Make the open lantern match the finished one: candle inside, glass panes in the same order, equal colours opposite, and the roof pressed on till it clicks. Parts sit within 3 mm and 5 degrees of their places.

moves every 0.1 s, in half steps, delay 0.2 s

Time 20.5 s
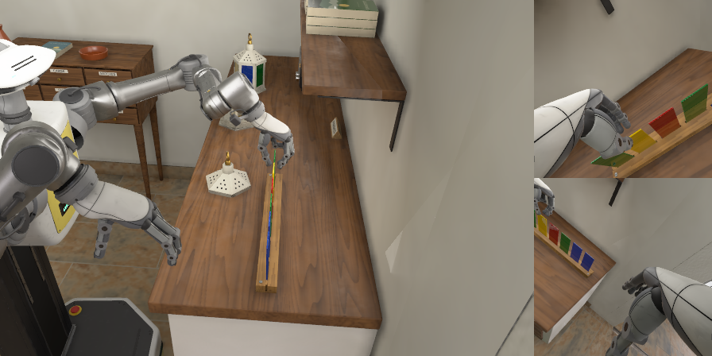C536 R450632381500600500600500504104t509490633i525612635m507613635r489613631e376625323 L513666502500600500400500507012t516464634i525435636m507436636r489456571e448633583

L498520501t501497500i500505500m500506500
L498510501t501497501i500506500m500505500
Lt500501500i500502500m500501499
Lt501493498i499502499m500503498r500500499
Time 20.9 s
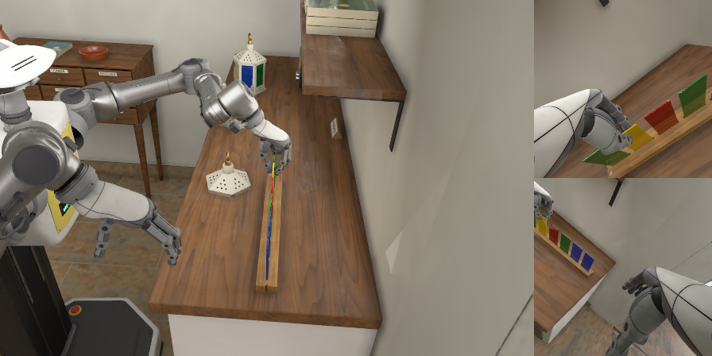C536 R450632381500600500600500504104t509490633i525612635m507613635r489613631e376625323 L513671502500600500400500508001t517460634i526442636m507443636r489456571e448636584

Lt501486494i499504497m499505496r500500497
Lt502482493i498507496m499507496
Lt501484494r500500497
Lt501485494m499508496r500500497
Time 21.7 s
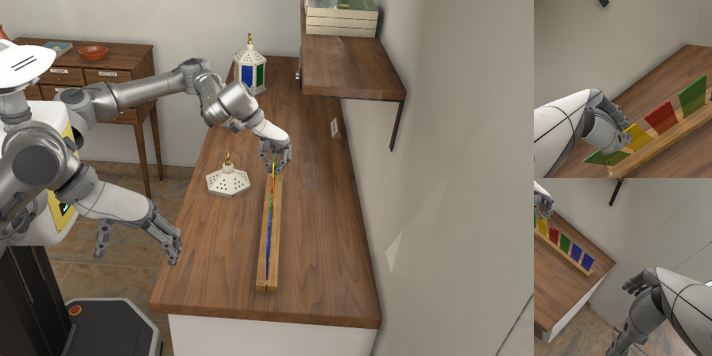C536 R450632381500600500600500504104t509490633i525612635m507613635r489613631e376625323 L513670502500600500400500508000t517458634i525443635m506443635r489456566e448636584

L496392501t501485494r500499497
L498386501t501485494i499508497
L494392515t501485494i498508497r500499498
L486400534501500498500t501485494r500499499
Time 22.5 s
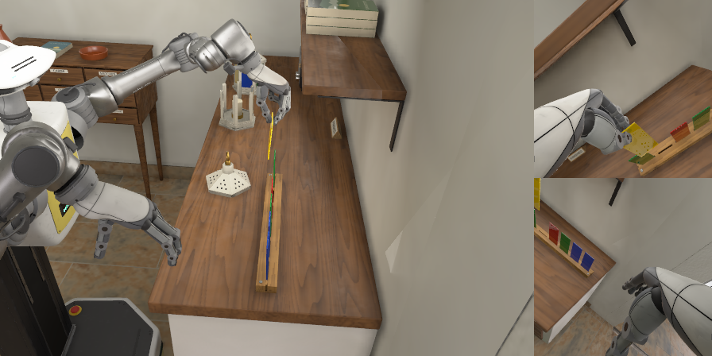C536 R450632381500600501600500504104t509490633i525612635m507613635r489613631e376625323 L509633511502600500400502508000t517457634i525443635m507444635r489454560e443616584

L462500606500500500500t500485494
L462502606t500485494
L461502607t500485494
L461502607500502500500t500485494
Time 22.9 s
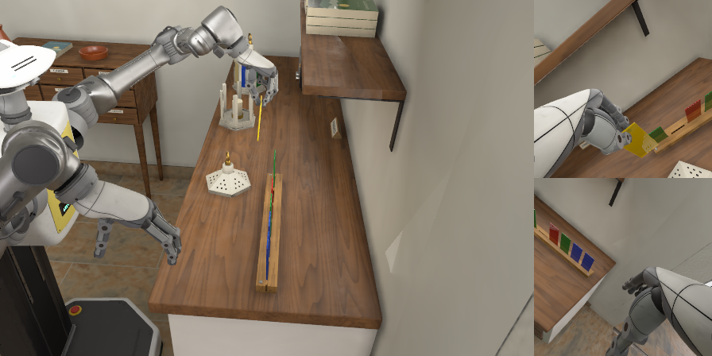C536 R450632381500600501600500504104t509490633i525612635m507613635r489613631e376626323 L501631532503600500400503508000t517458634i525443635m507444635r489454560e429617601

L461502609t500485494
L461502607500500500500t500485494e409498551
L462500606t500485494
L462500606501500498500t500485494
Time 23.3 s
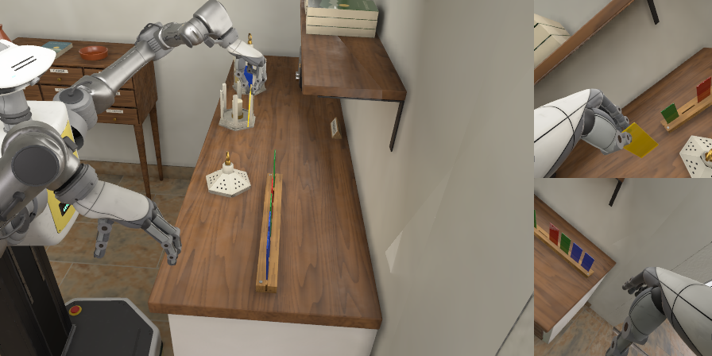C536 R450632381500600501600500504104t509490633i525612635m507613635r489613631e376626323 L493632555504600499400504509000t517458633i525443635m507444635r489454560e411619615

L462502606t500485494
L462502606t500485495
L462502606t500485495
L462500606t500485494i499507497
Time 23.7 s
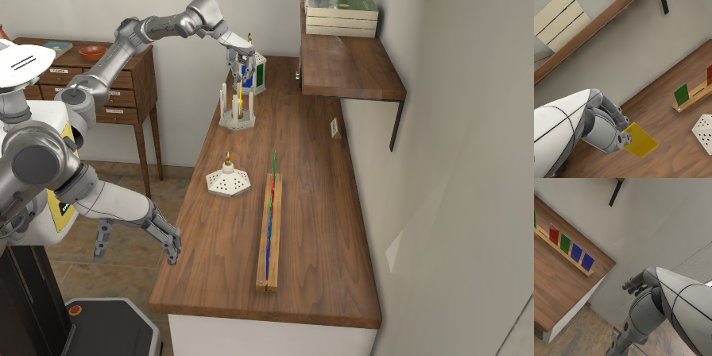C536 R450632381500600501600500504104t509490633i525612635m507613635r489613631e376625323 L486633577505600500401505509000t517458633i525443635m507444635r489454560e390618623

L460500605t500485494
L460500605501500498500t500485494
L462500606t500485494
L462500606t500485495
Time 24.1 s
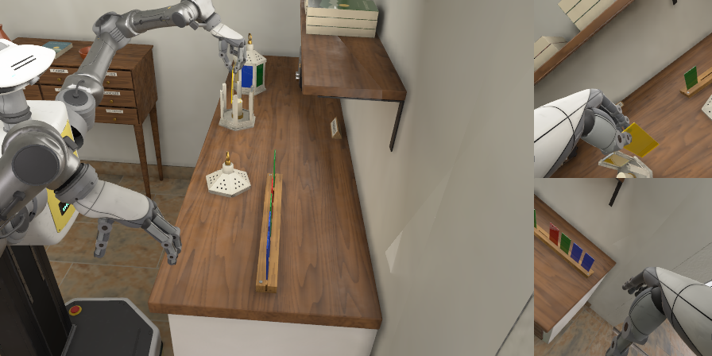C536 R450632381500600500600500504104t509490633i525612635m507613635r489613631e376625323 L478634599505600499401505509000t517458634i526443635m507444635r489454560e372615625

L463502602t500485495
L464502598t500485495
L469500581501500498500t500485494
L478500556t500485494
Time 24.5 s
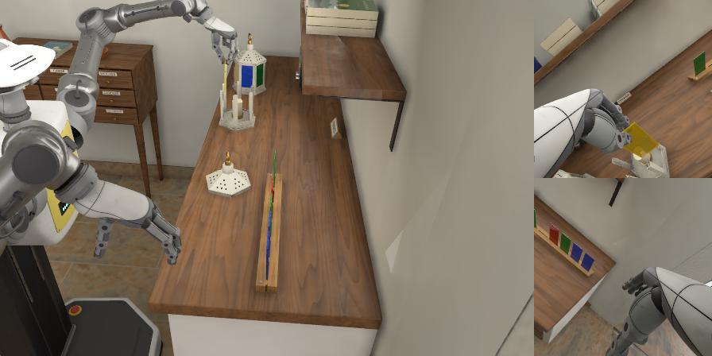C536 R450632381500600500600500504104t509490633i525612635m507613635r489613631e376625323 L470634621506600499401506509000t517458634i526443635m507444635r489454560e359611624

L487498530t500485494
L493498510t500485495
Lt500485495
Lt500485495
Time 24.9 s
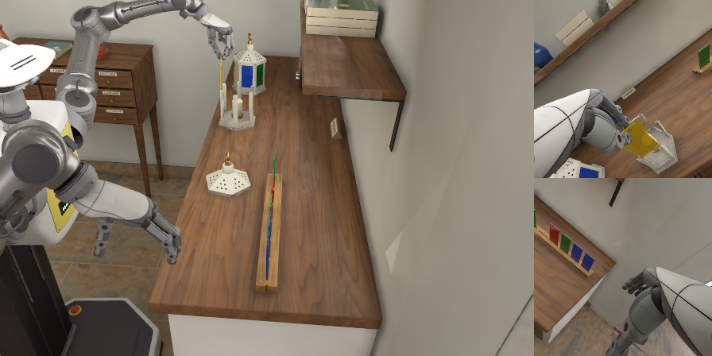C536 R450632381500600500600500504104t509490633i525612635m507613635r489613631e376625323 L466634631507600499401507509000t517458634i526443635m507444635r489454560e355610623

Lt500485494
Lt500485494
Lt500485494
Lt500485495
Lt500485495
L499498496t500485495m499508496
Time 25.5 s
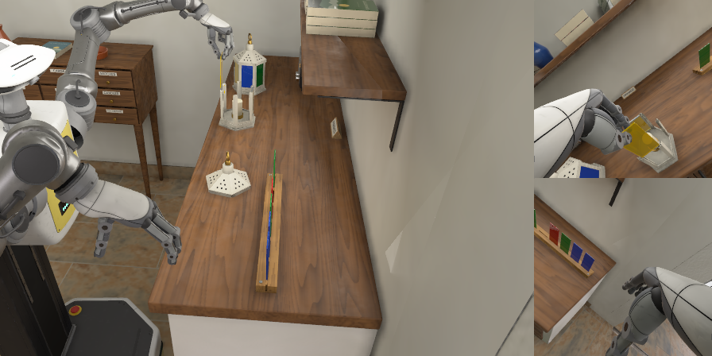C536 R450632381500600500600500504104t509490633i525612635m507613635r489613631e376625323 L466635631506600499401506509000t517457634i526443635m507444635r489454560e355610623

Lt500485494
Lt500485494
Lt500485494
Lt500485494
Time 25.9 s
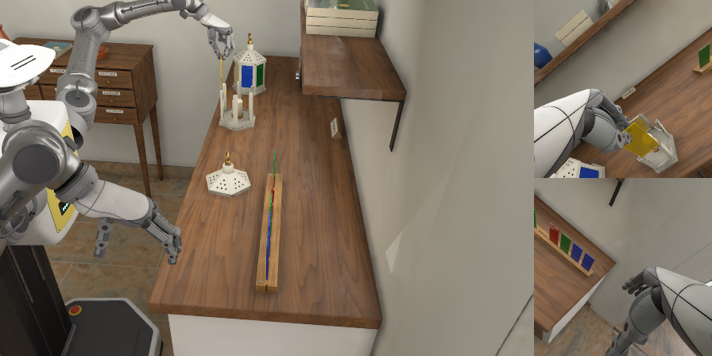C536 R450632381500600500600500504104t509490633i525612635m507613635r489613631e376625323 L466635631506600500401506509000t517457634i526443635m508444635r489454560e355610623

L496498499t500485494
L496502501503504497500t500485494i498506498
L497508503506506493500t500485495
L498514501504506495500t500485495e492502500
L496514499t500485494i499507497e496504501
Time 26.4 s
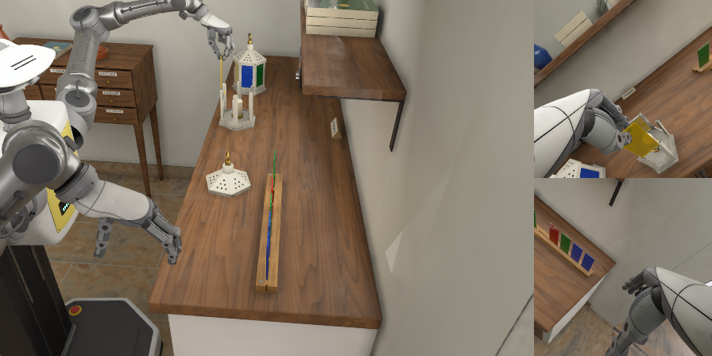C536 R450632381500600500600500504104t509490633i525612635m507613635r489613631e376625323 L466635631508600501401508511000t517457634i526442635m508444635r489454560e355610623

L498514499t500485494e498504501
L498512499t500485494
Lt500485494
Lt500485495
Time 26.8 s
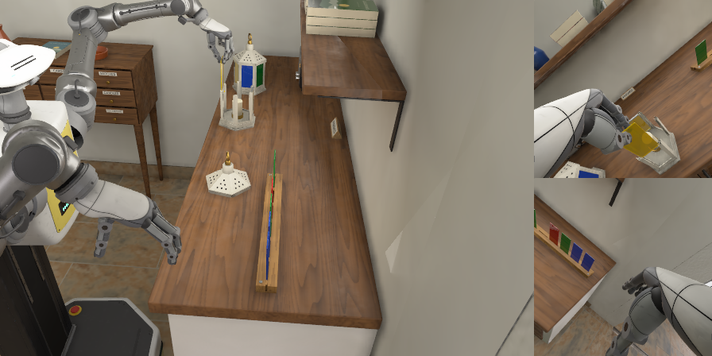C536 R450632381500600500600500504104t509490633i525612635m507613635r489613631e376625323 L466639631509600502401509513000t517457634i526443635m508444635r489454560e353610622

Lt500485495
Lt500485495
L498502499t500485494i498506498
L498516499t500485494
L498532499t500485494
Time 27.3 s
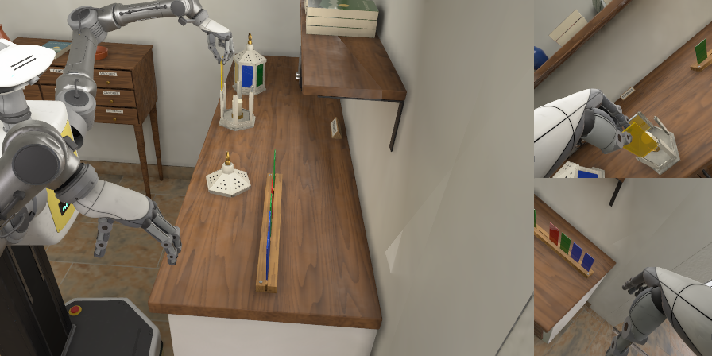C536 R450632381500600500600500504104t509490633i525612635m507613635r489613631e376625323 L466639631509600502401509513000t517457634i526443635m508444635r489454560e353610622

L498552501t500485494m498508495
L498568501498500499500t500485494
L496576501t500485494
L498574501t500485494
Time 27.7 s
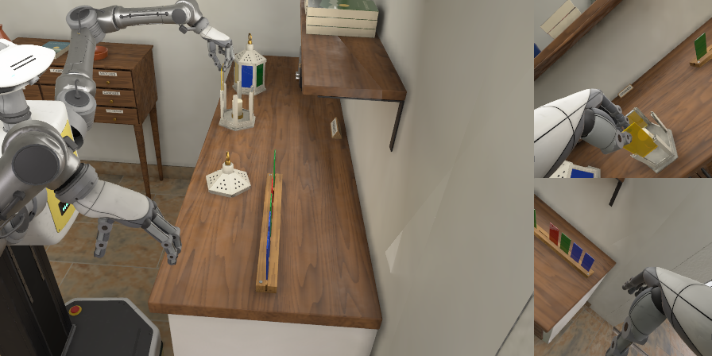C536 R450632381500600500600500504104t509490633i525612635m507613635r489613631e376625323 L467648632509600501401509513000t517457634i526442635m507444635r489454560e352610622

L498564499t500485494m500508496
L498552499t500485494
L498536501t500485494
L498524499t500485494
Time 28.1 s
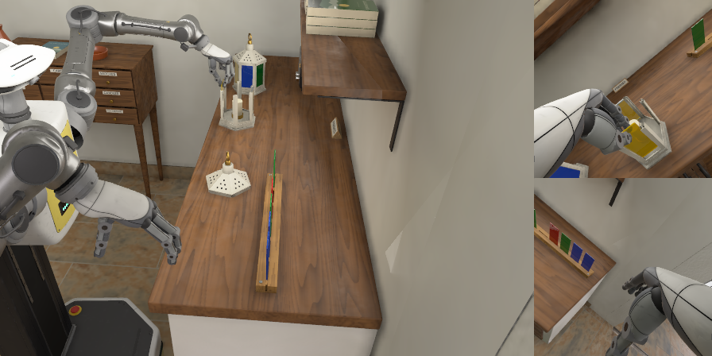C536 R450632381500600500600500504104t509490633i525612635m507613635r489613631e376625323 L466663632509600501401509513000t517457634i525443635m507444635r489454560e351610622

L498512499t500485494
L498504499498500499500t500485494
Lt500485494
Lt500485494
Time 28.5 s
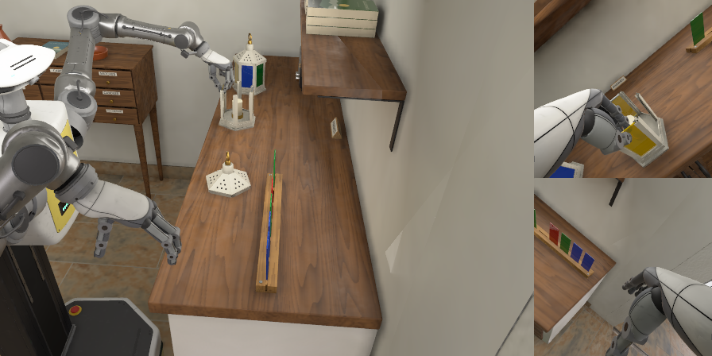C536 R450632381500600500600500504104t509490633i525612635m507613635r489613631e376625323 L466667632510600501401509513000t517457633i525443635m507444635r489454560e351610622

Lt500489496i499505498m499506497
L498498499t500496499i500502499m500502499
Lt500501500i500499500m500499500
L498496499
L498492499i500499500m500499500
L498474499t500501500i500499500m500499500
L498452499t500502500i500497500m500497500
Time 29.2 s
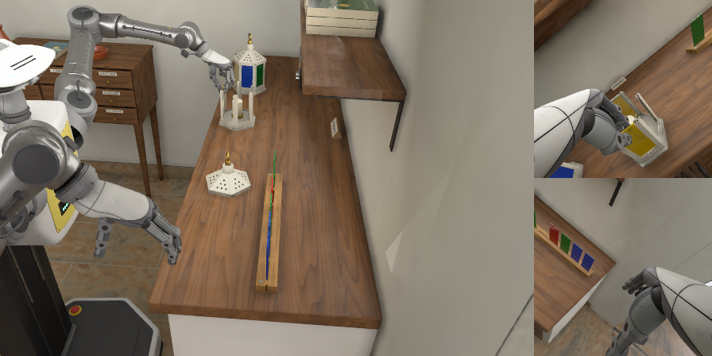C536 R450632381500600500600500504104t509490633i525612635m507613635r489613631e376625323 L466667632510600500401509513001t517459634i526441635m507442635r489454560e351610622

L497432495t499507500i500493500m500492500r500501503
L500428485t499506500m500492500r500502506
L510446457501500502500t499504500r500503507
L518472430t500500501i500498500r500502507
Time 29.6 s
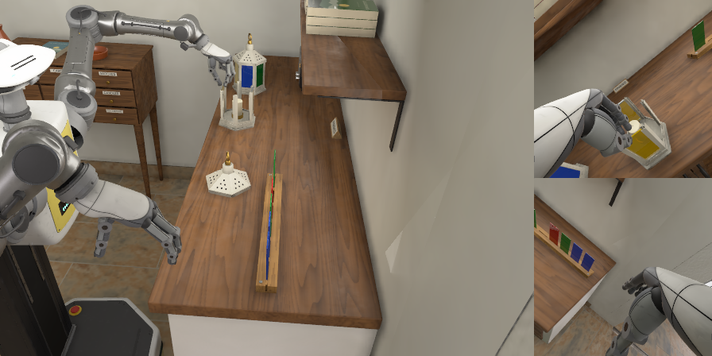C536 R450632381500600500600500504104t509490633i525612635m507613635r489613631e376625323 L466659632510600500401510513008t517462634i526438635m507439635r489454561e351610622

L522492407499498502500
L524500394r500500503
L525502391
L525502391499500502500
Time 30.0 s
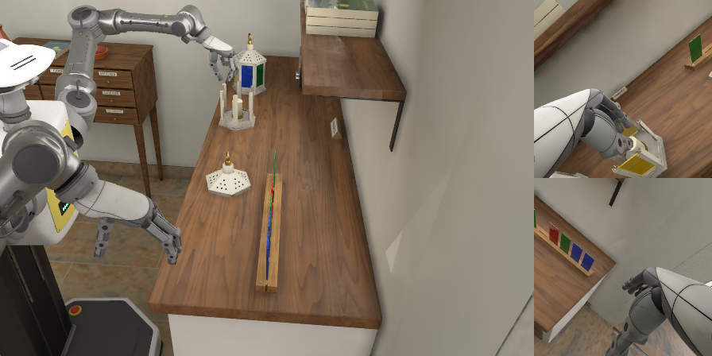C536 R450632381500600500600500504104t509490633i525612635m507613635r489613631e376625323 L470652619508600500401508512016t516466635i526433635m507433635r489457570e353610622

L527504391
L527504389
L527502391500500500500
L525502391499498502500e589528502
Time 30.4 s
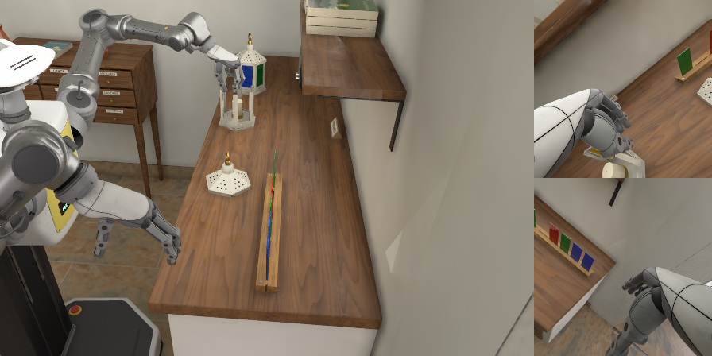C536 R450632381500600500600500504104t509490633i525612635m507613635r489613631e376625323 L476652596507600501401507512016t516465635i526433635m507433635r489457571e363613624

L525504391e597528496
L525502389
L527504391
L527502391499500502500
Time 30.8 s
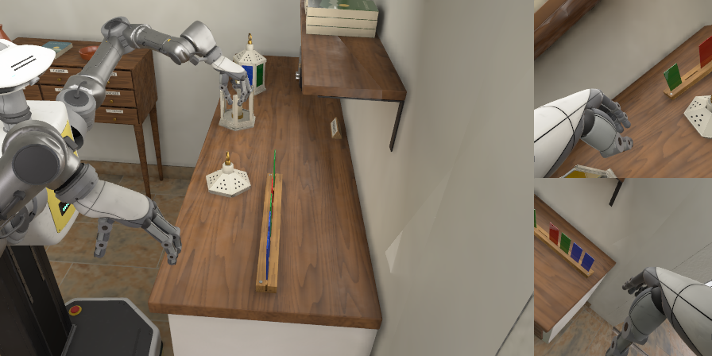C536 R450632381500600500600500504104t509490633i525612635m507613635r489613631e376625323 L482653573506600501401506510016t516465635i526433635m507433635r489457571e381619625

L524502393
L525502391
L525502391500498500500e608510443
L524502393499498502500
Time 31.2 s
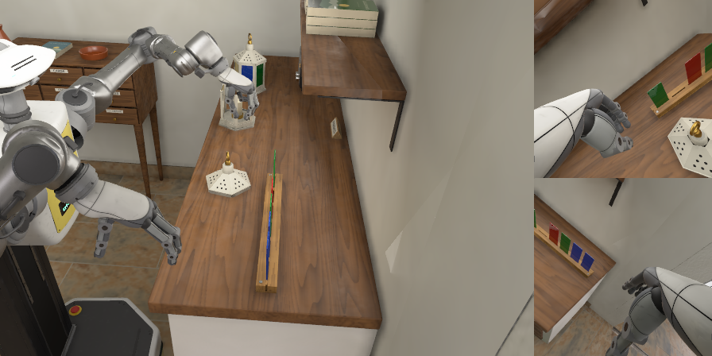C536 R450632381500600500600500504104t509490633i525612635m507613635r489613631e376625323 L488654550504600501401504510016t516465635i526433635m507433635r489457571e404625620

L524502393
L526504393
L526504393500500500500
L524502393
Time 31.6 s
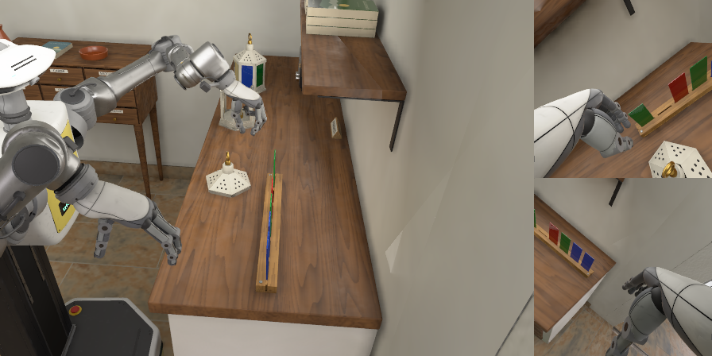C536 R450632381500600500600500503104t509490633i525612635m507613635r489613631e376625323 L494655527503600501400503509016t516465635i526433635m507433635r489457571e426627607

L524502393499498502500e572498408
L524502393e562492407
L524502393
L526502395498500499500
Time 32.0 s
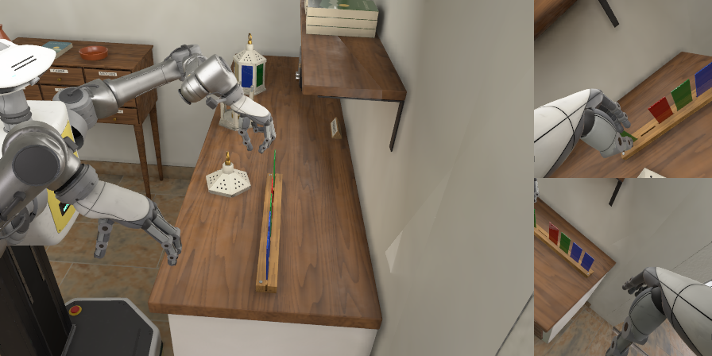C536 R450632381500600500600500504104t509490633i525612635m507613635r489613631e376625323 L500656504501600501400501508016t516465635i526433635m507433635r489457571e443627588

L526502395
L525506397498498499500
L521518410
L515534432498500499500
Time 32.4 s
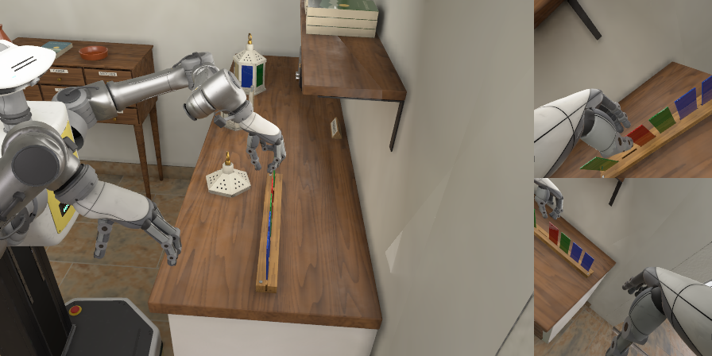C536 R450632381500600500600500504104t509490633i525612635m507613635r489613631e376625323 L506657481500600501400500508016t516465635i526433635m507433635r489457571e454626567

L508538463
L503534488
L499518502
hold
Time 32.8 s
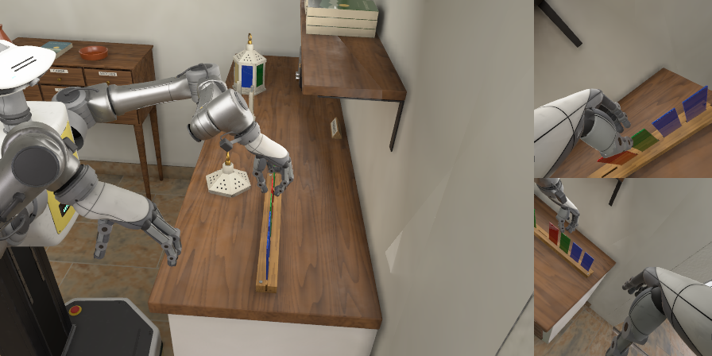C536 R450632381500600500600500504104t509490633i525612635m507613635r489613631e376625324 L510663466499600501400499507016t516465635i526433635m507433635r489457571e459629553

L498498501
hold
hold
hold
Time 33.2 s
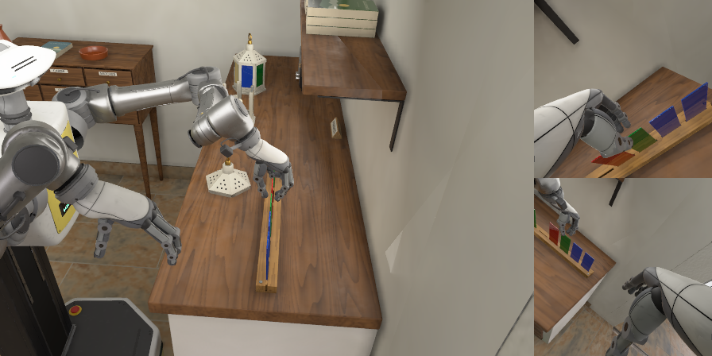C536 R450632381500600500600500504104t509490633i525612635m507613635r489613631e376625324 L510665466500600500400500507016t516465635i526433635m507433635r489457571e459631553

hold
hold
L496498505e499494502
hold
L498496506
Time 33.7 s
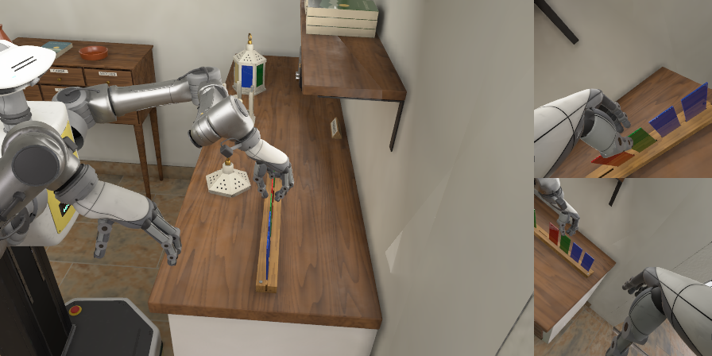C536 R450632381500600500600500504104t509490633i525612635m507613635r489613631e376625324 L510665466500600500400500507016t516465635i526433635m507433635r489457571e459631553

hold
hold
hold
L496512499t501495500i500503500m500504500
L495524496t501494500i500505500m500505500
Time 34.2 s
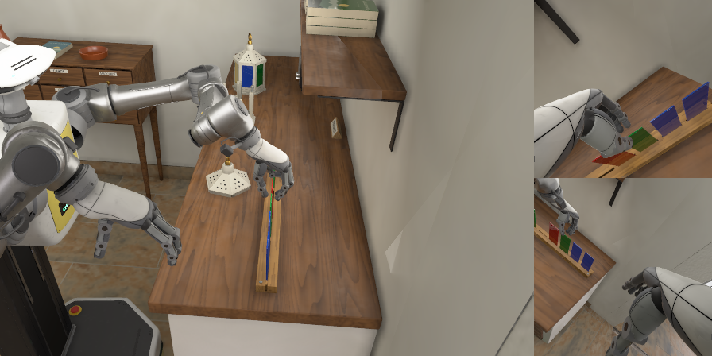C536 R450632381500600500600500504104t509490633i525612635m507613635r489613631e376625323 L510665466500600500400500507016t516465635i526433635m507433635r489457571e459630554

L494528498t501494500i500505500m500505500
L496522501t501494500i500505500m500505500
L498512501t501495500i500505500m500505500
Lt501496500i500505500m500505500
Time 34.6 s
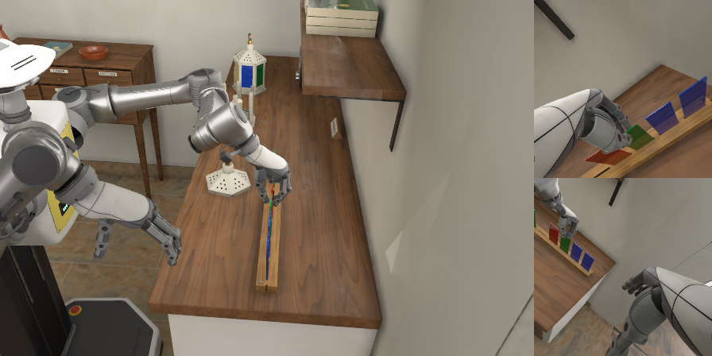C536 R450632381500600500600500504104t509490633i525612635m507613635r489613631e376625323 L510670466500600500400500507005t517459635i526438635m507438635r489457571e459632554

Li500501500m499501500
L498500501t501490497i499503499m499503498r500500499
Lt502483493i498505497m499506496r500500497
Lt502480492i498508496m499509495
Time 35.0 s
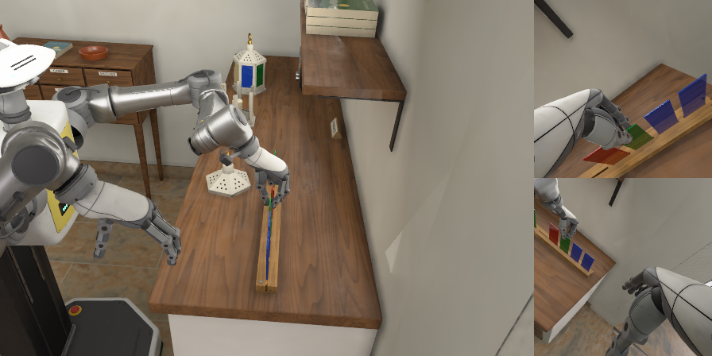C536 R450632381500600500600500504104t509490633i525612635m507613635r489613631e376625323 L510671466500600500400500507000t517457636i526441636m507441636r489457571e460634554

Lt502482493r500500497
Lt502482493i498509497r500500497
Lt502482493r500500497
Lt501482493r500499497
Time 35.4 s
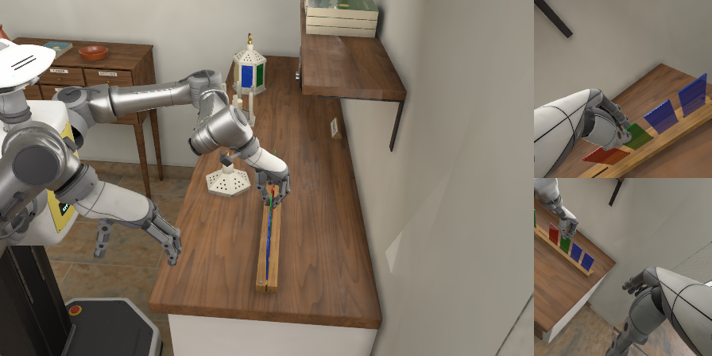C536 R450632381500600500600500504104t509490633i525612635m507613635r489613631e376625323 L510671466500600500400500507000t518455635i526441635m506441635r489457567e460634554

L497494503t501482493m500509496r500499497
L497476503t501482493r500499497
L498454501500498500500t501482493r500499497
L498428501500492500500t501482493
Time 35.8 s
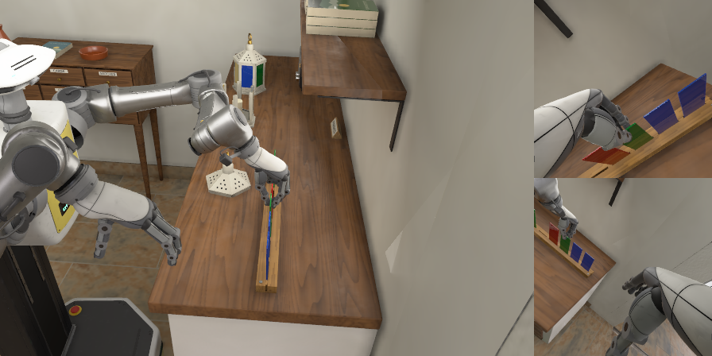C536 R450632381500600500600500504104t509490633i525612635m507613635r489613631e376625323 L510671466500600500400500508000t518455635i525441636m507441635r489456563e460634554

L498412501500486500500t501482493r500499499
L498396501501478498500t501482493r500498499e491432466
L496390505502472499500t501482493e489428459
L493392517502466499500t501482493m499508496e482424468
